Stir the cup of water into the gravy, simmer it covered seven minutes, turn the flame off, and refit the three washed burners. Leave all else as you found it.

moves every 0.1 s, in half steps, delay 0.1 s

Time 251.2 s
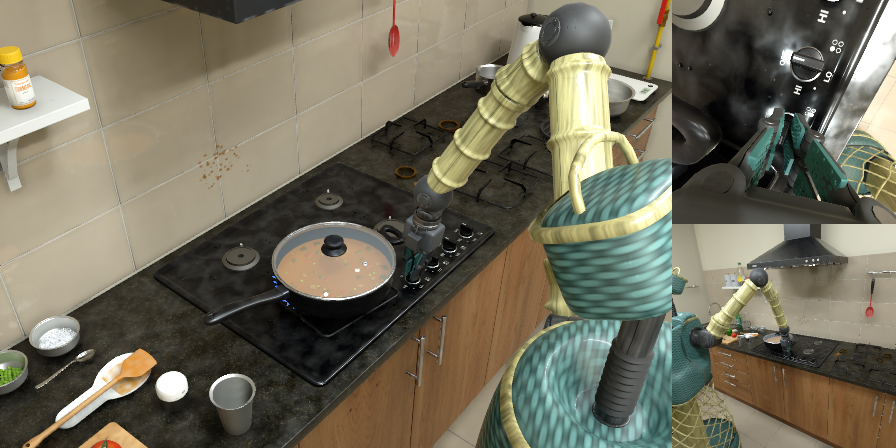C535 R544764571488599506575513435012e598603527

hold
hold
hold
hold
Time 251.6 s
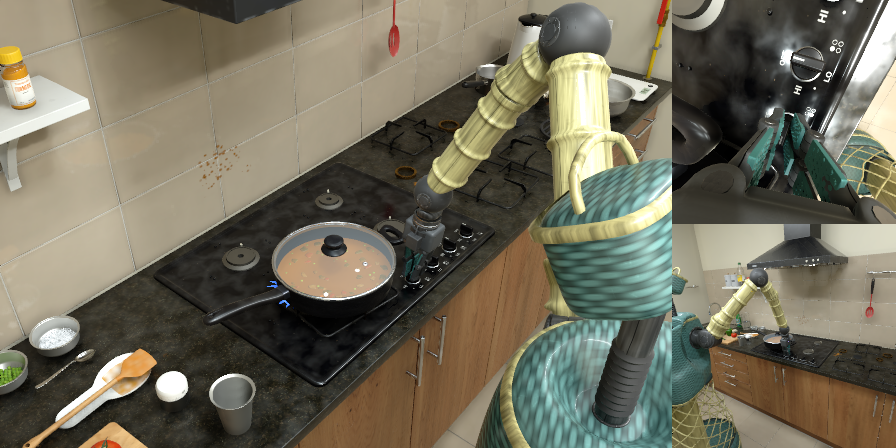C535 R544764571488599506575513435012e597603527

hold
hold
hold
hold
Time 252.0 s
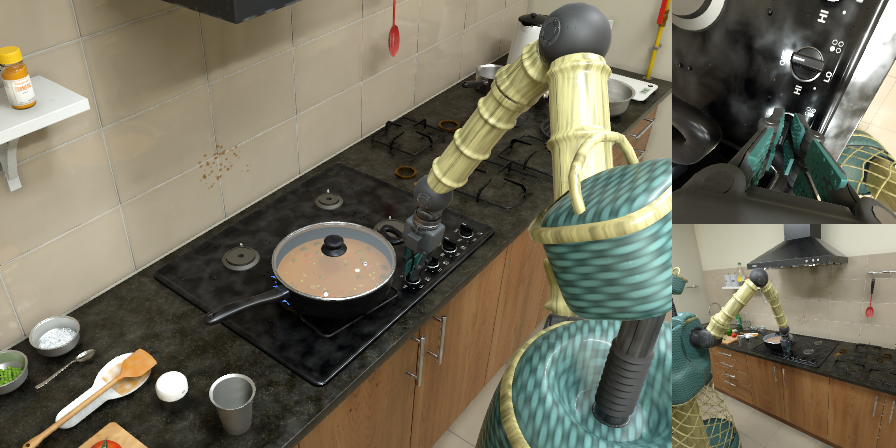C535 R544764571488599506575513435012e598603527

hold
hold
hold
hold
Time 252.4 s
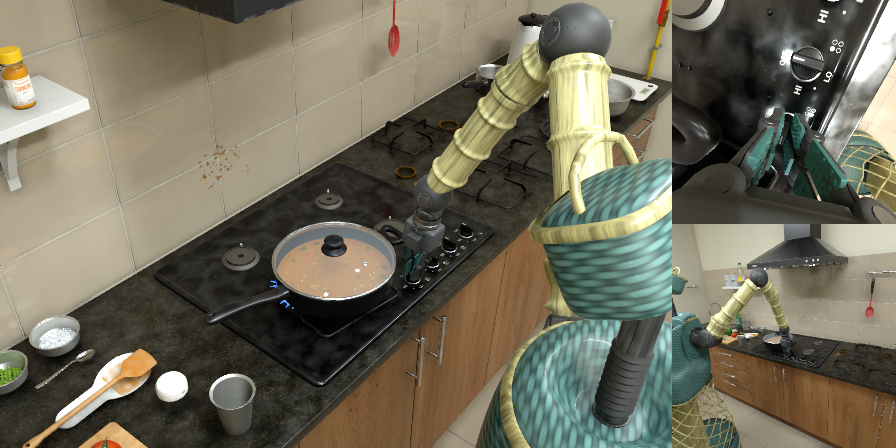C535 R544764571488599506575513435012e598603527

hold
hold
hold
hold
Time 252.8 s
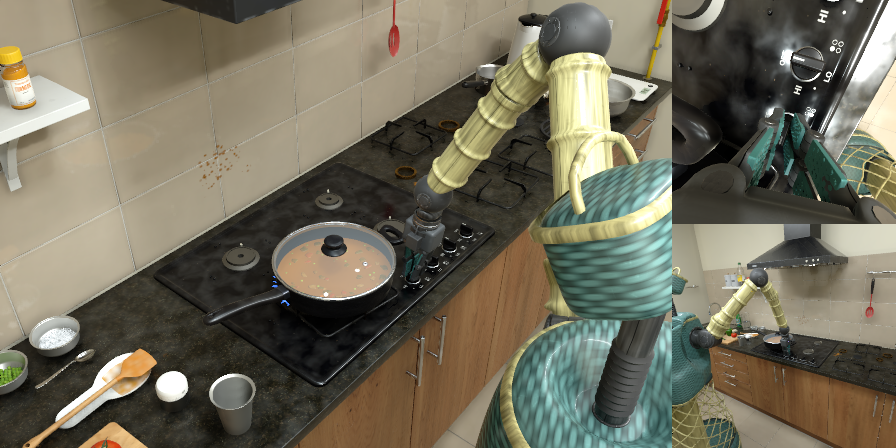C535 R544764571488599506575513435012e597603527

hold
hold
hold
hold
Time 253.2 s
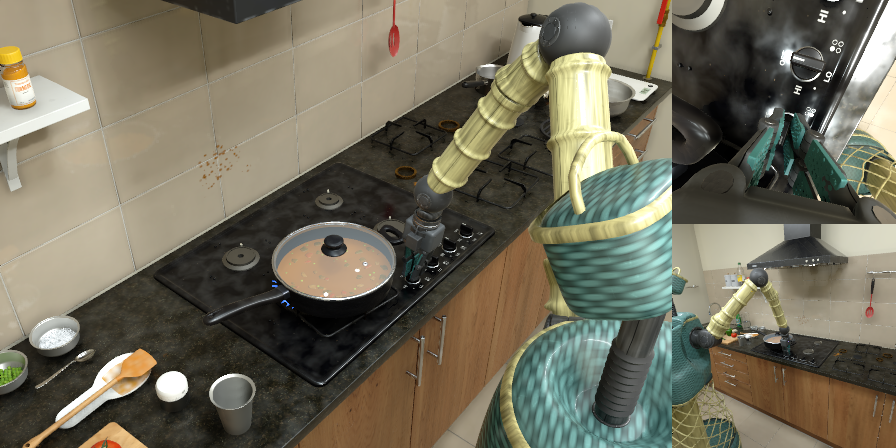C535 R544764571488599506575513435012e598603527

hold
hold
hold
hold
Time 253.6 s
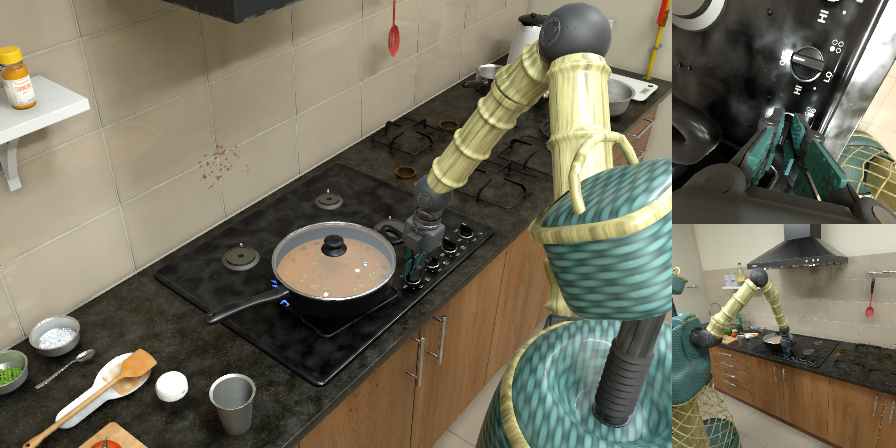C535 R544764571488599506575513435012e598603527

hold
hold
hold
hold
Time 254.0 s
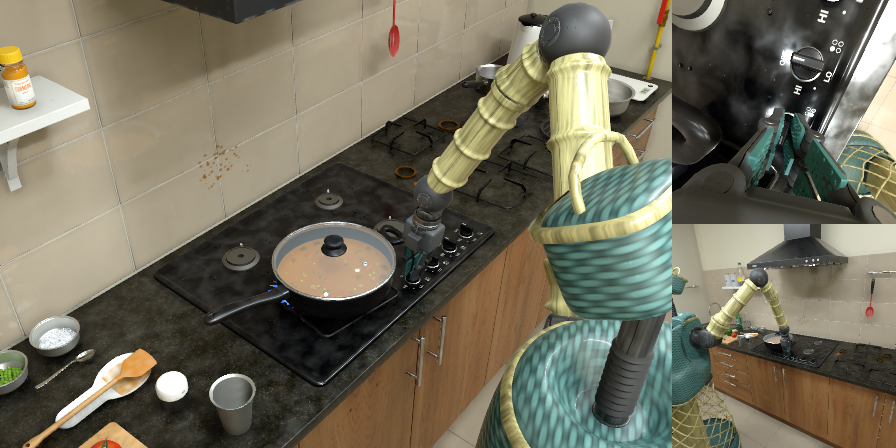C535 R544764571488599506575513435012e597603527

hold
hold
hold
hold
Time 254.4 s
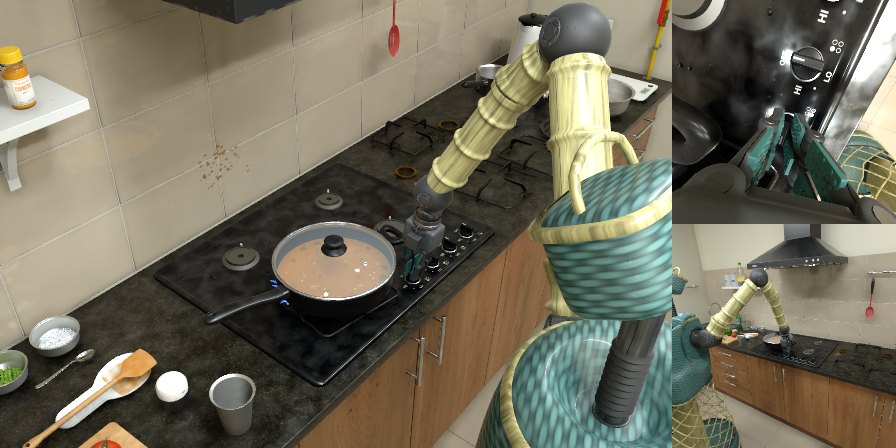C535 R544764571488599506575513435012e598603527

hold
hold
hold
hold
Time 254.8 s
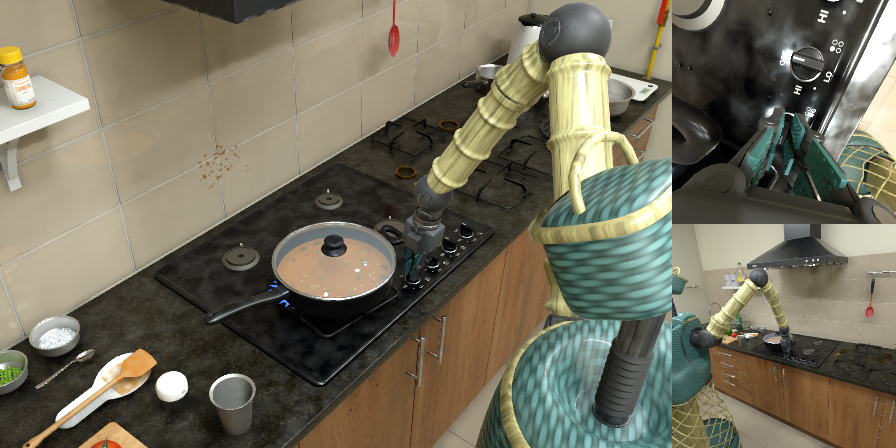C535 R544764571488599506575513435012e598603527

hold
hold
hold
hold
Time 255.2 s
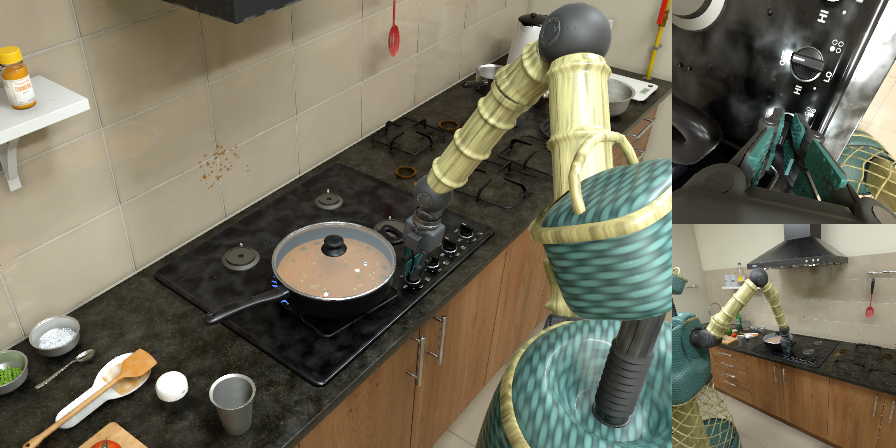C535 R544764571488599506575513435012e597603527

hold
hold
hold
hold
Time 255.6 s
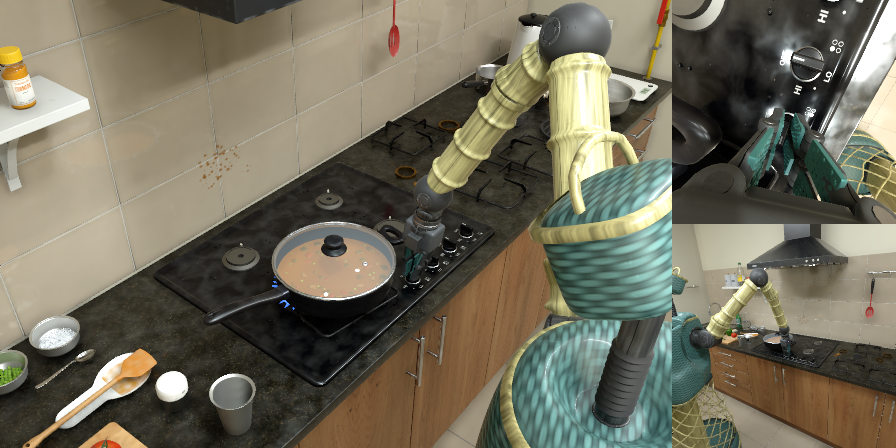C535 R544764571488599506575513435012e598603527

hold
hold
hold
hold
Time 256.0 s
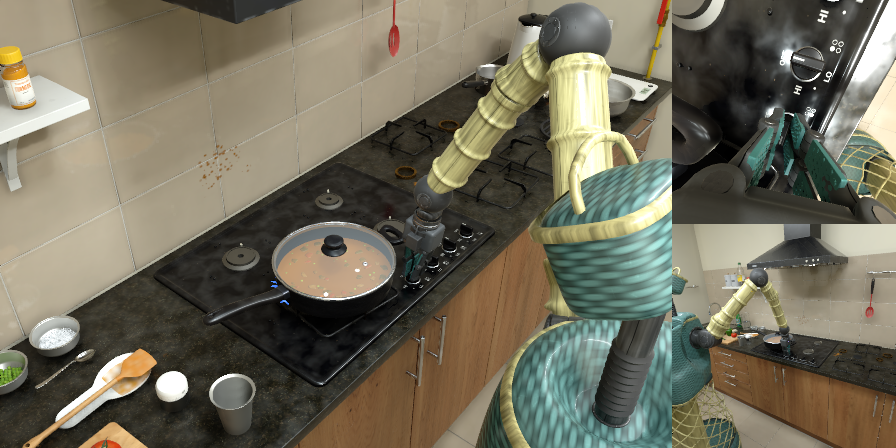C535 R544764571488599506575513435012e598603527

hold
hold
hold
hold
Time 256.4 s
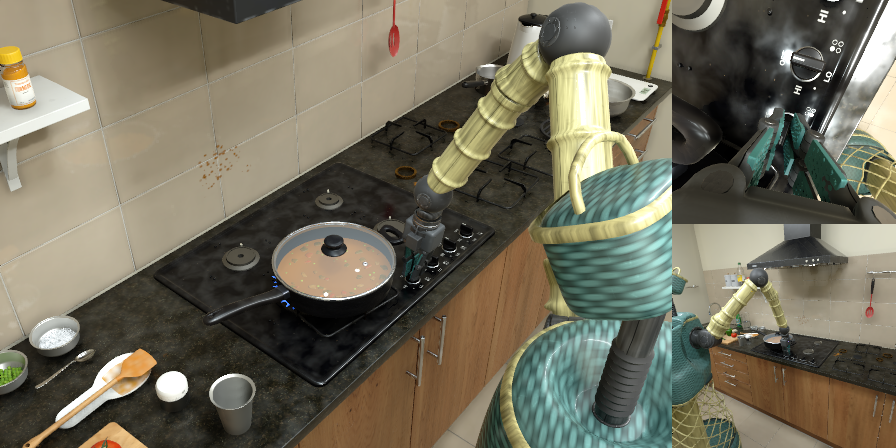C535 R544764571488599506575513435012e597603527

hold
hold
hold
hold
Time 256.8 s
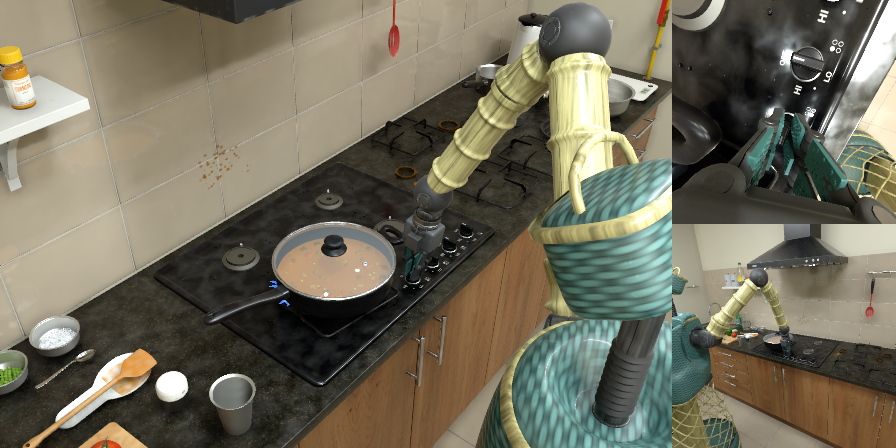C535 R544764571488599506575513435012e598603527

hold
hold
hold
hold
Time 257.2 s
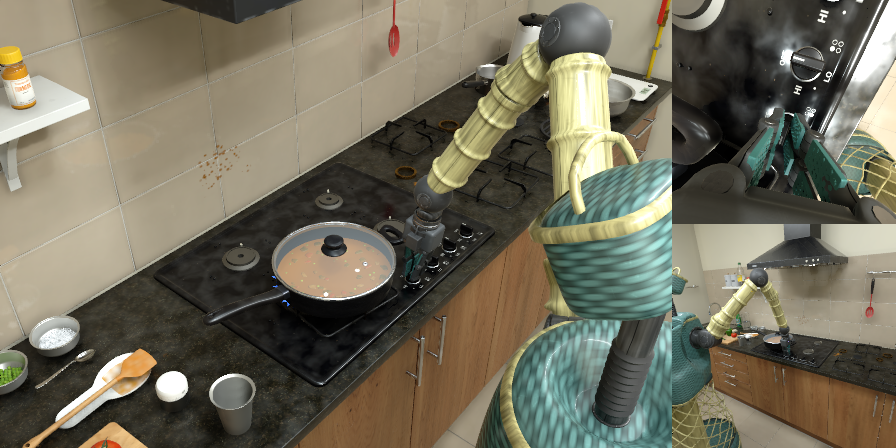C535 R544764571488599506575513435012e598603527

hold
hold
hold
hold
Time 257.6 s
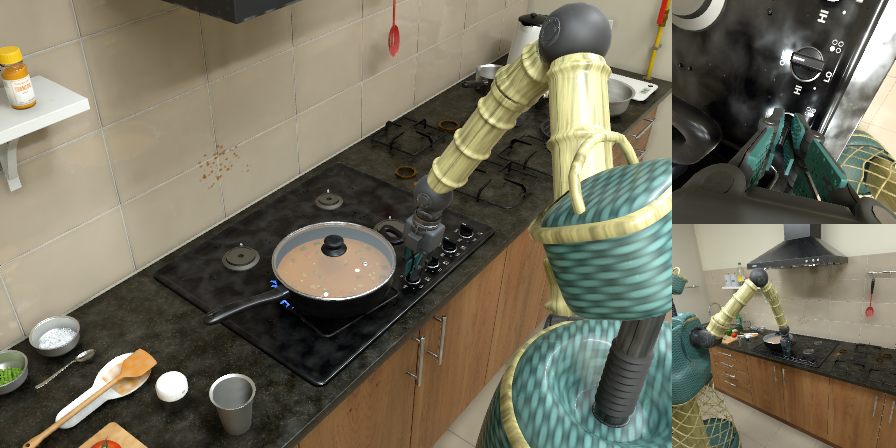C535 R544764571488599506575513435012e597603527

hold
hold
hold
hold
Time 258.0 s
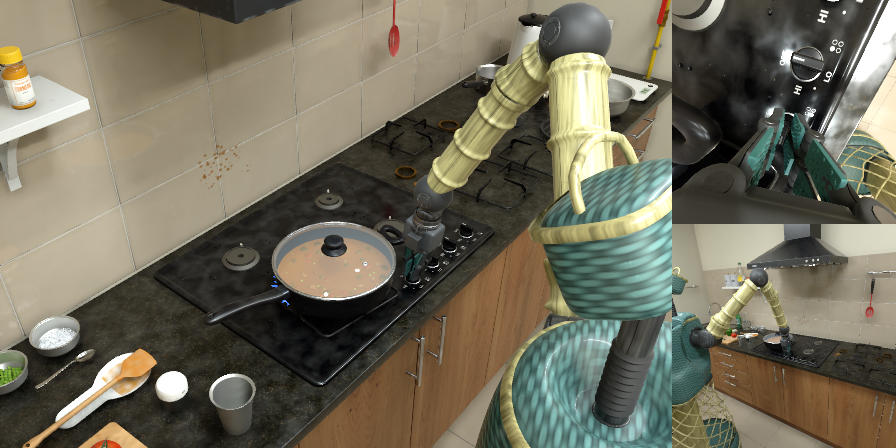C535 R544764571488599506575513435012e598603527

hold
hold
hold
hold
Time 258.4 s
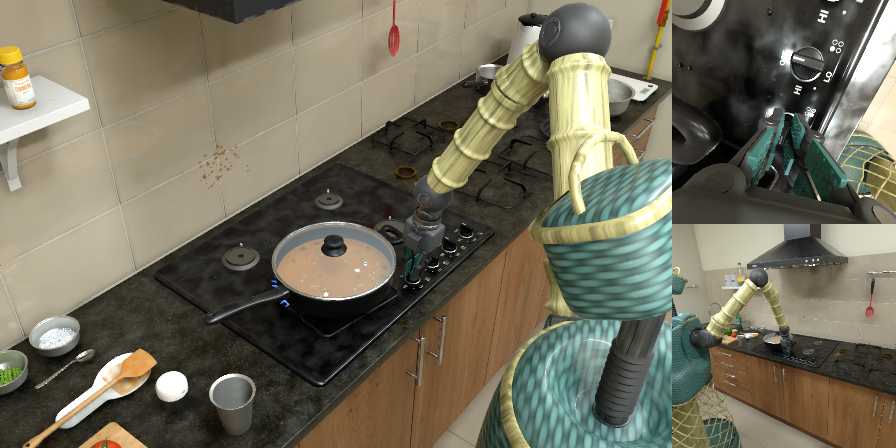C535 R544764571488599506575513435012e598603527

hold
hold
hold
hold
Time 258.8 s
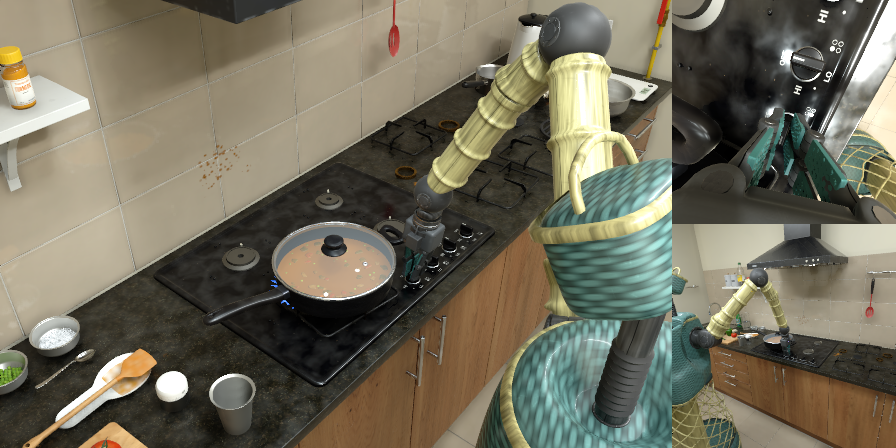C535 R544764571488599506575513435012e597603527

hold
hold
hold
hold
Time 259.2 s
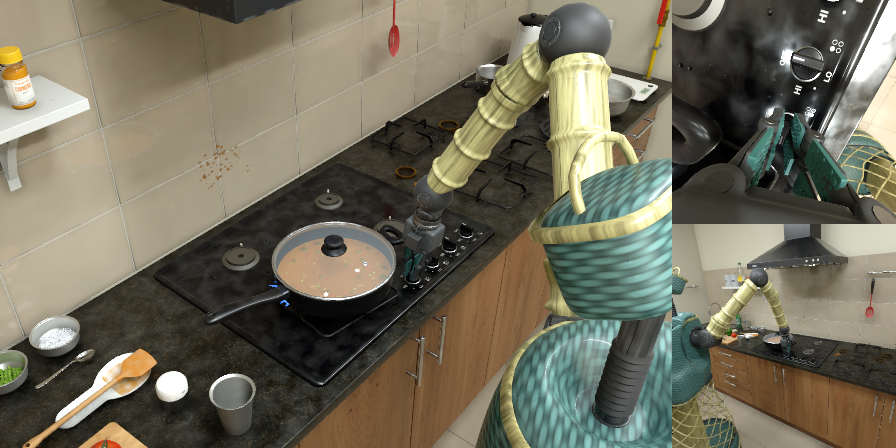C535 R544764571488599506575513435012e598603527

hold
hold
hold
hold
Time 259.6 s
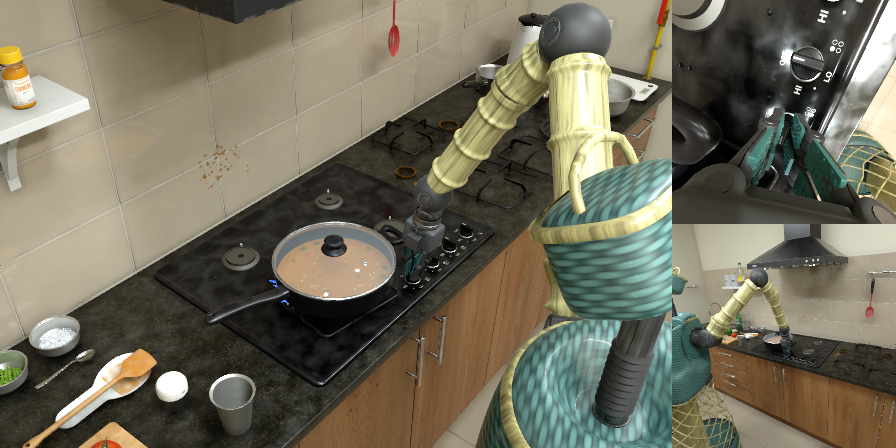C535 R544764571488599506575513435012e598603527

hold
hold
hold
hold
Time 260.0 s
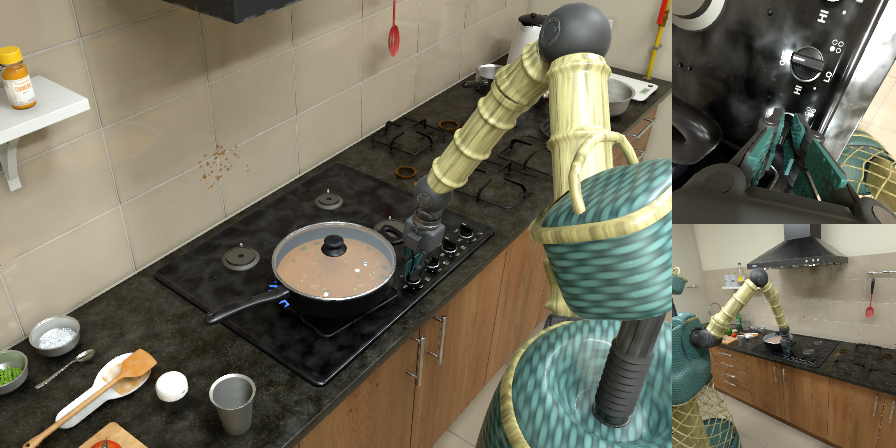C535 R544764571488599506575513435012e597603527

hold
hold
hold
hold
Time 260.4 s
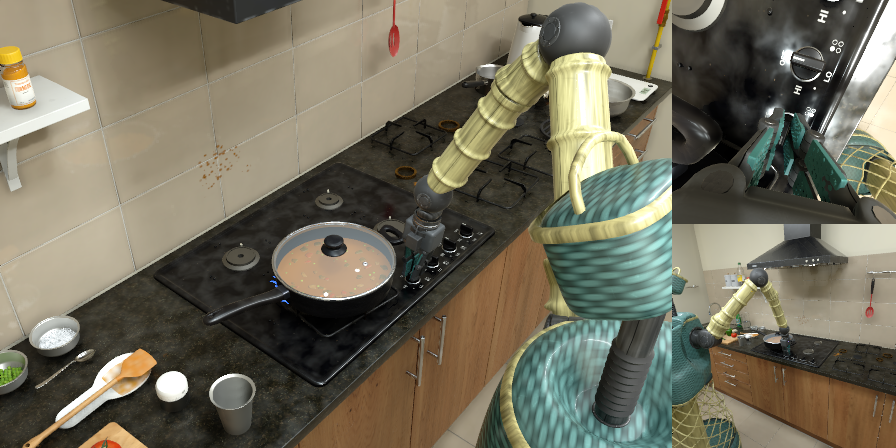C535 R544764571488599506575513435012e598603527

hold
hold
hold
hold
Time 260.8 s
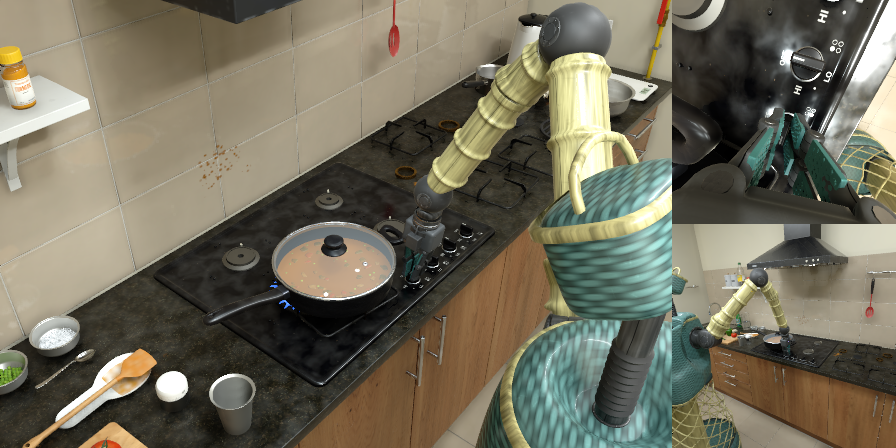C535 R544764571488599506575513435012e598603527

hold
hold
hold
hold
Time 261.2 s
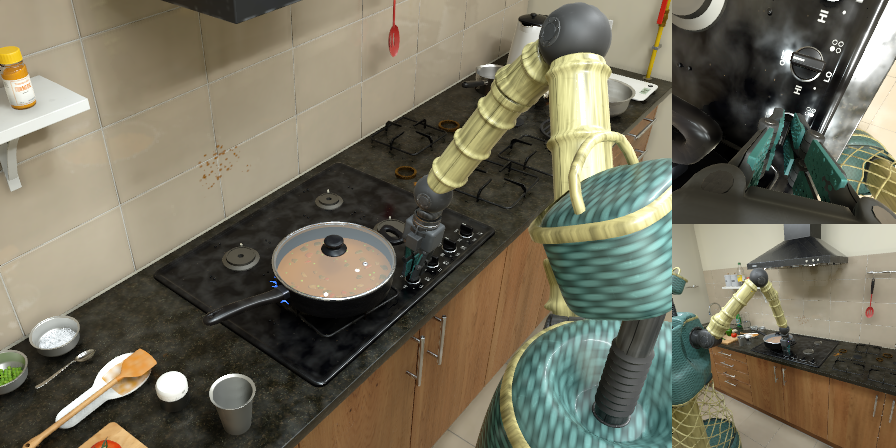C535 R544764571488599506575513435012e597603527

hold
hold
hold
hold
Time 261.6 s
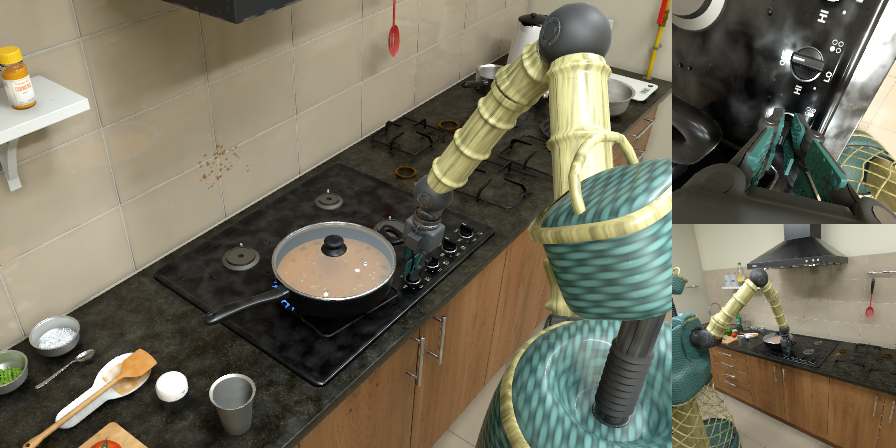C535 R544764571488599506575513435012e598603527

hold
hold
hold
hold
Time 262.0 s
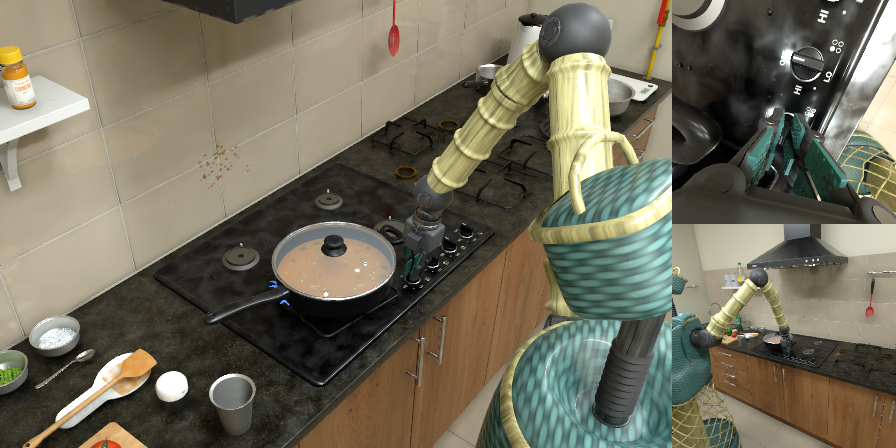C535 R544764571488599506575513435012e598603527

hold
hold
hold
hold
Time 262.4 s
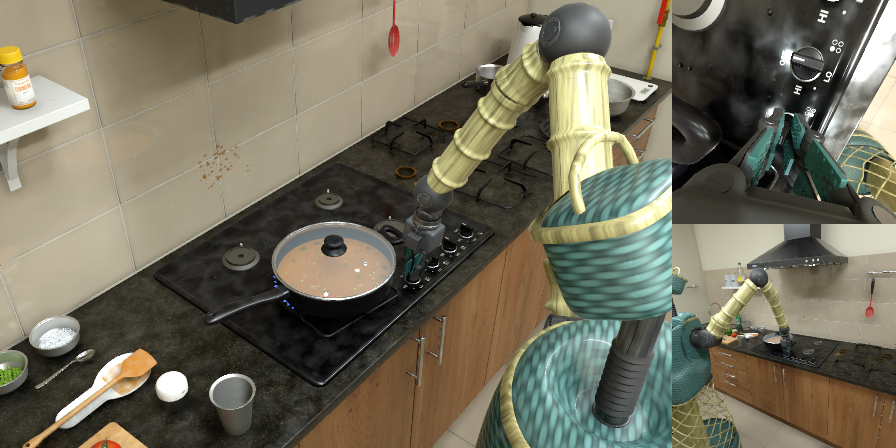C535 R544764571488599506575513435012e597603527

hold
hold
hold
hold
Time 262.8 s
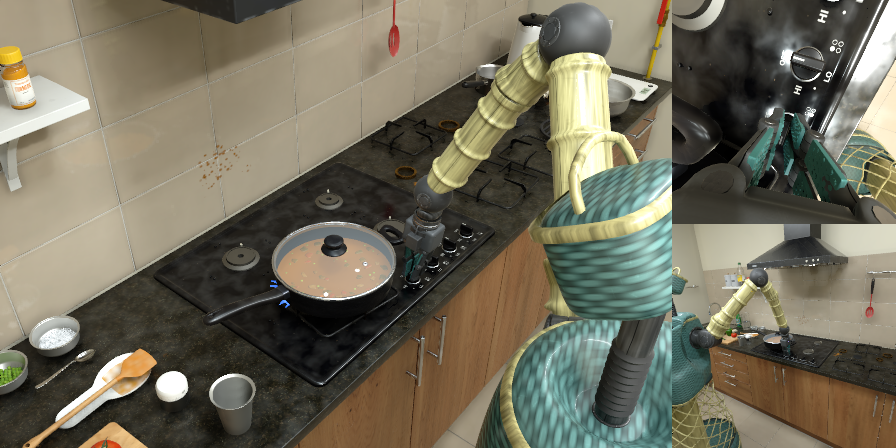C535 R544764571488599506575513435012e598603527

hold
hold
hold
hold
